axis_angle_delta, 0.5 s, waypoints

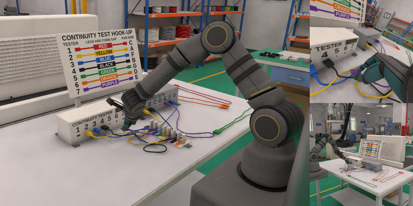R 565 62 51, 40 13 -91, 30 -95 0, 2, tips 14 29 105, 13 49 106, 6 37 53. Base. Camera -138 669 525, 63 -68 -37, -72 -69 3

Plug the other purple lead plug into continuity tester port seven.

position: 4.2 -6.9 -1.1; rotation: 0.00 0.06 -1.00 22.1; gripper: 0.0; thumb: 0.2 1.4 -0.5; index: 0.2 -1.4 -0.5; middle: 0.0 0.0 0.0
base: 0.0 0.0 0.0
